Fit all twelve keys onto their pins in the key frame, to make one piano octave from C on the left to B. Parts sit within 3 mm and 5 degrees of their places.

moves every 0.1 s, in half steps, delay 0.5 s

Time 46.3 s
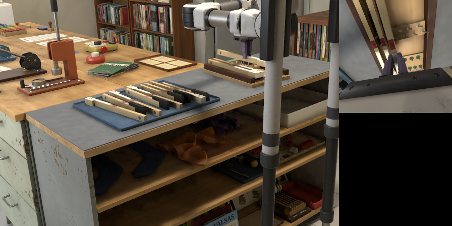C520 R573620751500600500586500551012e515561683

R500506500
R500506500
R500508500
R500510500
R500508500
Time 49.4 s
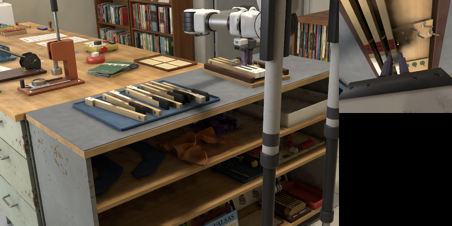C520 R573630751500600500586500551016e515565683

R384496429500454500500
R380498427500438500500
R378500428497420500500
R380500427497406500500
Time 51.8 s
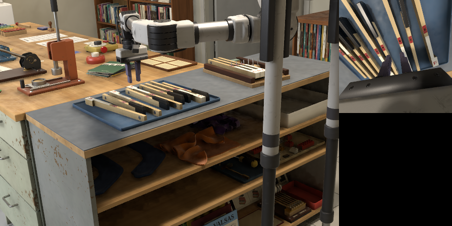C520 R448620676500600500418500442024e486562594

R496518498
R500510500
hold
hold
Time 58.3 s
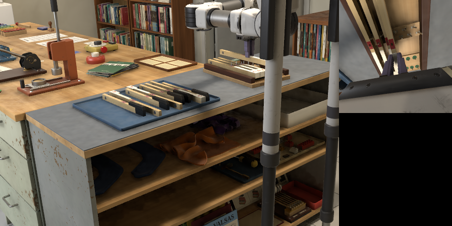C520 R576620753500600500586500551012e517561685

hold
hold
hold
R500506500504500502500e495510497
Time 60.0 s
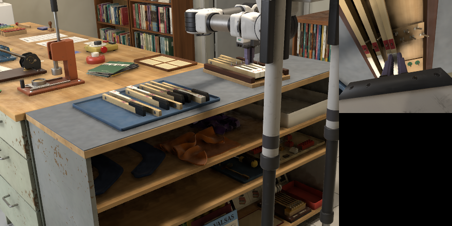C520 R576628753499600501586500551012e517566685

hold
R500490500500500500508
R496478495
R481466482
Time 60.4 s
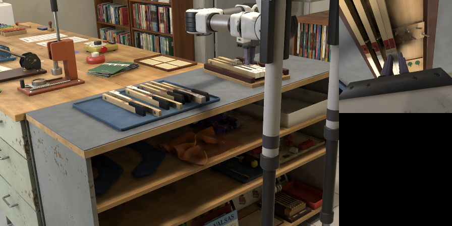C520 R576628753499600502586500551016e517566685

R461462462
R437470438500498500500
R420484418
R409494409499496498500
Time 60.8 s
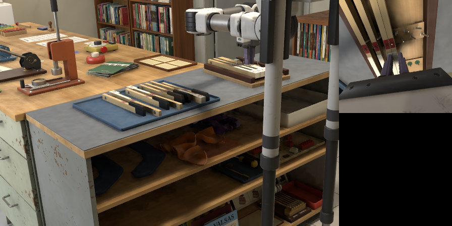C520 R576626753499600502586500551018e517565685

R405498407497494500500
R407500406497492500500e432506389
R405502405497494500500e439508383
R405502405497494500500e447506376
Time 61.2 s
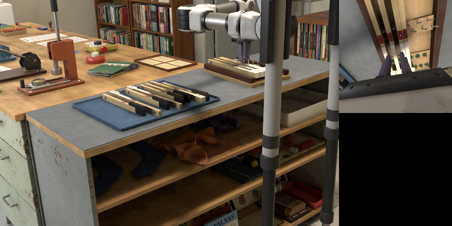C520 R565620742499600502586500552024e505562674

R405502405497494500500e457502373
R407500406497494500500e466502367
R407502406499494498500
R408508408499494498500
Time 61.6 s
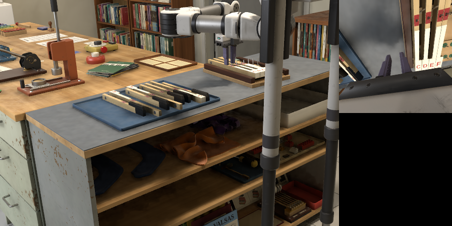C520 R546619723499600501583500555024e491562652

R412518412
R428530427498498501500
R448538447498498501500
R471536470
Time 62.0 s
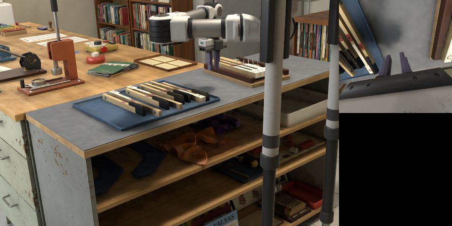C520 R528620704500600501581500559024e484563625

R485526486
R495516497
R498508501
hold
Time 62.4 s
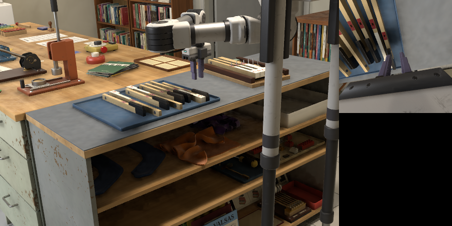C520 R513625689500600500580500560024e484565604

hold
hold
R500512500
R500522500
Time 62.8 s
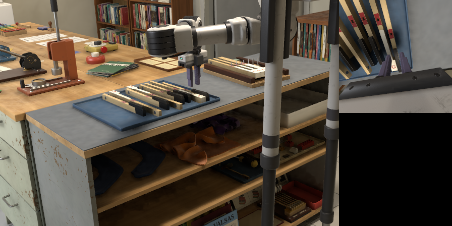C520 R511629687500600500579500561024e484567601

R500526500
R498520501e501516502
R500516503
R501510502500500500476
hold
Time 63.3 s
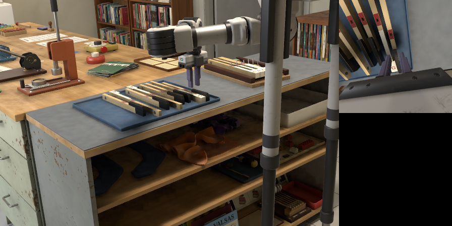C520 R511632687500600500579500561024e484568602

hold
hold
hold
hold
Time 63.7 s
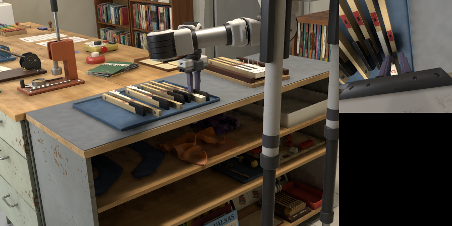C520 R511635687500600500579500561024e484570602

R500498500
R500488500
R500472500
R501444502
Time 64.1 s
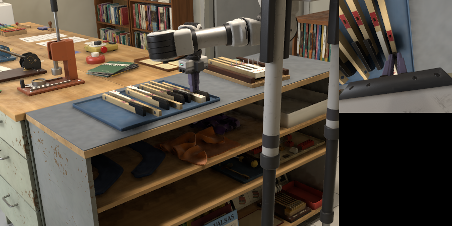C520 R511635687500600500579500561010e484570602

R507424508
R529416533501502502500
R557426562500504500500
R579452587500506500500
R590478599500506500500e507492641
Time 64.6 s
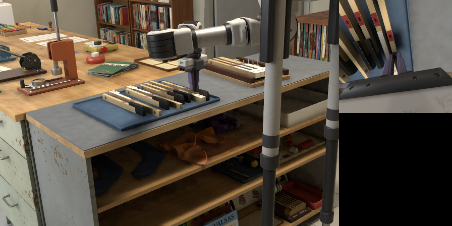C520 R511631687500600500579500561010e484567602

R594494604502508499500
R594498604502508499500
R594500604502508499500
R595500605503508500500
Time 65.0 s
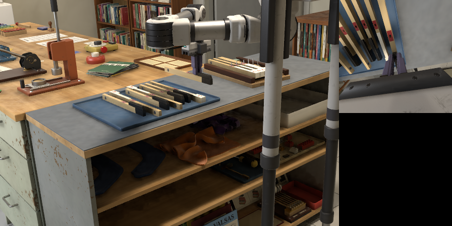C520 R519615696500600500580501559010e483559617

R594500604503506500500
R590500602503506500500
R579504590
R565510574
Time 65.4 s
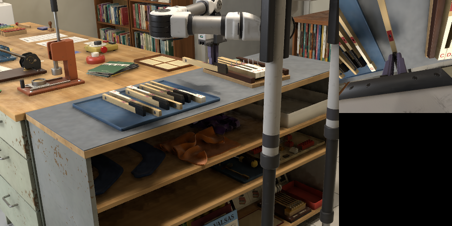C520 R537614716500600499583500555010e489559646

R542514548
R521514527
R506510510
R501506504500500500500
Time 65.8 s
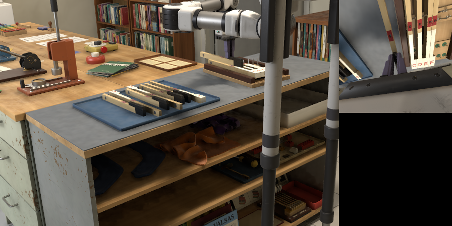C520 R556614737500600500586500551010e502558669

hold
R500502500
hold
hold
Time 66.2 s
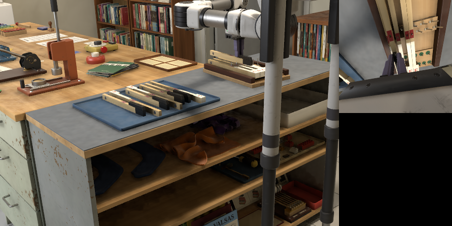C520 R564616746500600500586500551010e507559676

hold
R498500501
R498502501
R498504501
